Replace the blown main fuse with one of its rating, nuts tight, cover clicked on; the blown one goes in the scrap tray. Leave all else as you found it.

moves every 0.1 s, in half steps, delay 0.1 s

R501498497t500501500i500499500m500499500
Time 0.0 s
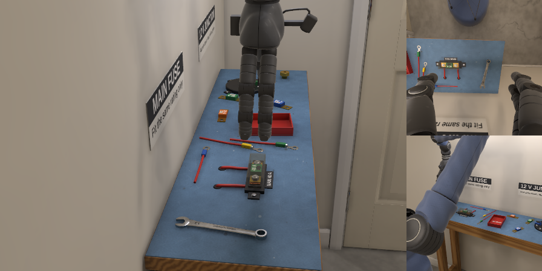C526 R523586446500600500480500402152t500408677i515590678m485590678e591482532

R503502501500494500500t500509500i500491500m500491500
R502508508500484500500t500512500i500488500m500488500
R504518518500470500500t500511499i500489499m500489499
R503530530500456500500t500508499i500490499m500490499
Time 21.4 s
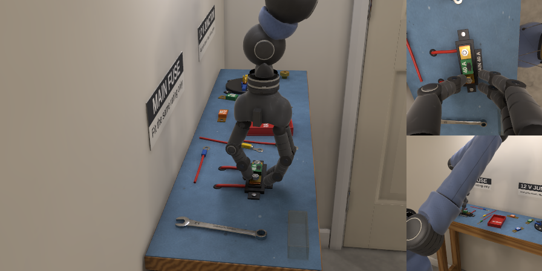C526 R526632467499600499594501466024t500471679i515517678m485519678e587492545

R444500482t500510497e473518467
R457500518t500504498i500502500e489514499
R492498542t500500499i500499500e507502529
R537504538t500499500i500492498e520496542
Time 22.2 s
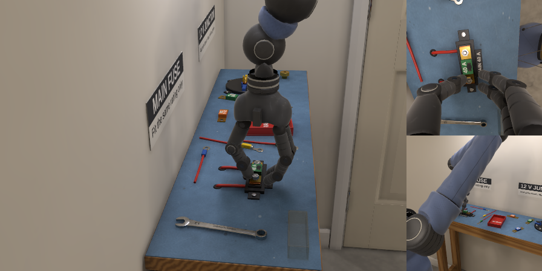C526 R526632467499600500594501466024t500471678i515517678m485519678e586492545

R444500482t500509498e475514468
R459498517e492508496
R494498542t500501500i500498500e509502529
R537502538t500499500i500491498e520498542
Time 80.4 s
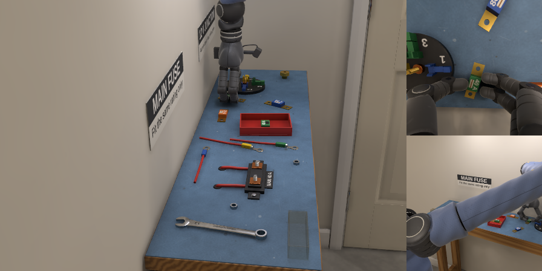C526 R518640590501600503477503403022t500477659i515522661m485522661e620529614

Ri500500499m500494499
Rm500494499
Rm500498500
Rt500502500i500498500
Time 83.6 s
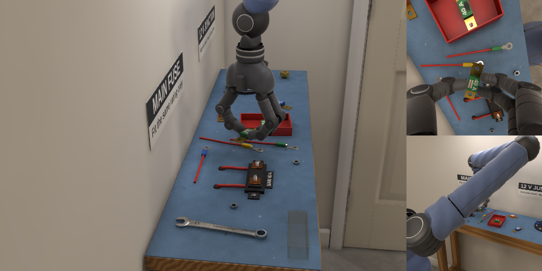C526 R523629502499600501586501449018t500477658i515521660m485516660e595510580

R508496405499464498500e464488438
R507496410498466501500e467492443
R506500420498468501500
R506506439498476501500
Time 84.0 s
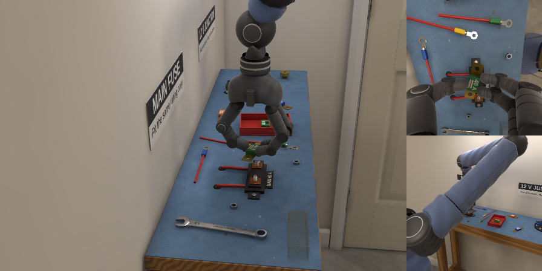C526 R524629483500600500596500473018t500477658i515521660m485516660e587507566

R503514463500486500500
R503518482500492500500
R502514493
R503508497
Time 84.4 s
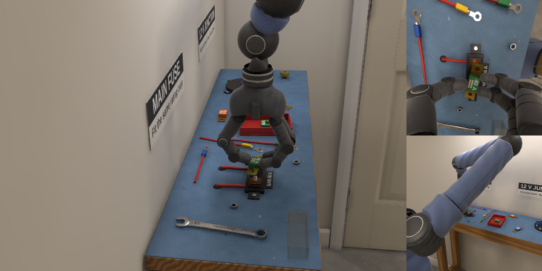C526 R525632476500600500599500483018t500477658i515521660m485516660e583508560

R502500499498500501500
hold
R501496497
hold
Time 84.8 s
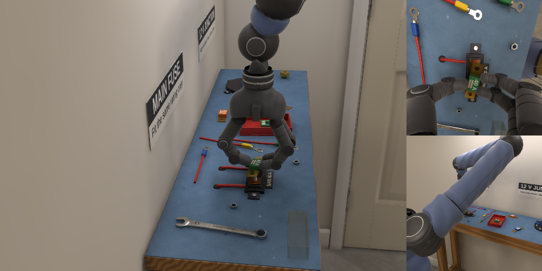C526 R525633476500600500599500483018t500477658i515521660m485516660e582509561

hold
hold
R502498499500490500500
R502496499500480500500
R502496499502476499500
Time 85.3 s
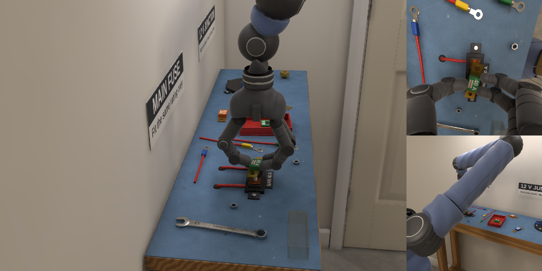C526 R525633476500600499599500486018t500477658i515521660m485516660e582509561

R502496499502478499500
R502498499500486500500
Re502498499
hold
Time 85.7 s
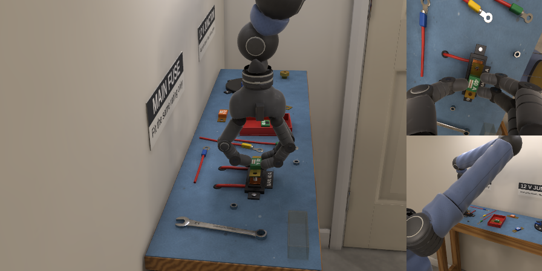C526 R525632476500600500600500501018t500477658i515521660m485516660e583507560

hold
hold
R501500496
R501504496
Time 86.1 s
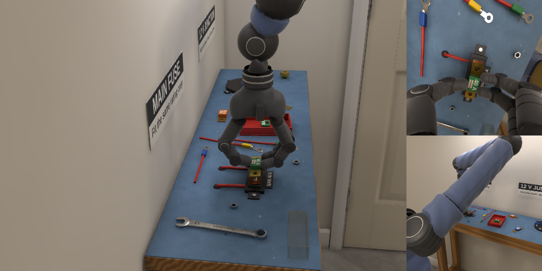C526 R525633476500600500600500501018t500477658i515521660m485516660e583507560

R503504497
R503502497
R501502497
R501502497
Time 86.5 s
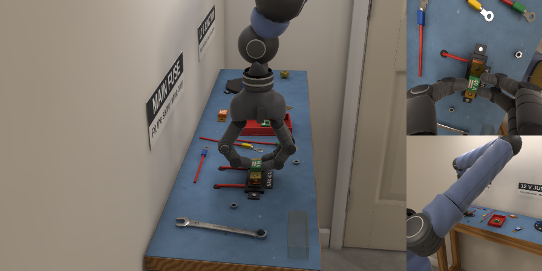C526 R525634476500600500600500501018t500477658i515521660m485516660e583507560

R501502497
R501502497
hold
hold
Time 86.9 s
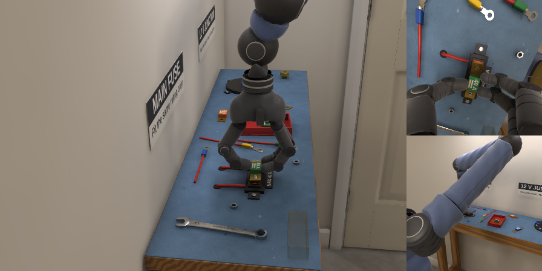C526 R525635476500600500600500501018t500477658i515521660m485516660e582508560

hold
R501502497
R501508497
R501508497
R501504497
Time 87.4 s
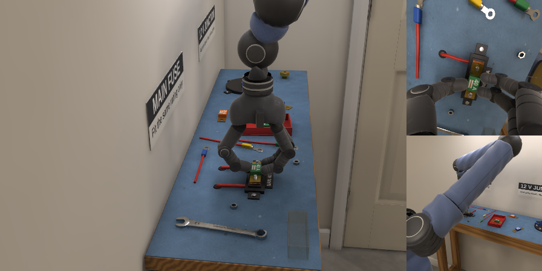C526 R525636476500600500600500501018t500477658i515521660m485516660e582509560

R501502497i500496499
Rt500504498
R501502497t500505498m500496498
hold
Rt500503499i500496499m500497499
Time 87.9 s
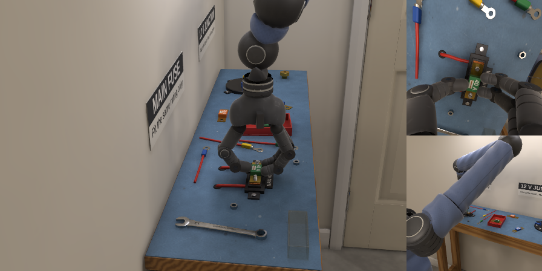C526 R525636476500600500600500501018t500478657i515521660m485516660e582509560

Rt500501500i500499500m500499500
Rt500499500i500501500m500501500
Rt500498500i500502500m500502500
R501500497m500501500
R501492497
R503484497
R503472497501504502500
